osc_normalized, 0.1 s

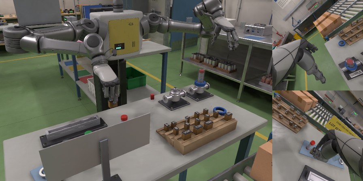R 584 -341 142, 0 1 -100, 100 -5 0, 5, tips 16 36 134, 17 65 135, 7 49 67, -11 47 60. L 598 311 273, 0 0 -100, -100 0 0, 104, tips 9 10 133, 25 -112 135, 7 -113 135, -11 -113 131. Base. Camera 1262 -680 548, -75 50 -44, 56 83 -1

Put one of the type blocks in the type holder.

[-0.092, -0.116, -0.009, 0.000, 0.000, 0.000, 1.00, 0.000, 0.000, 0.000, 0.000, 0.000, 0.000, 0.000, 0.000, 0.000, 0.000, 0.000, 0.000, 0.000, 0.000, 0.000, 0.000, 0.000, 0.000, -1.00, 0.000, 0.000, 0.000, 0.000, 0.000, 0.000, 0.000, 0.000, 0.000, 0.000, 0.000, 0.000, 0.000, 0.000, 0.000]
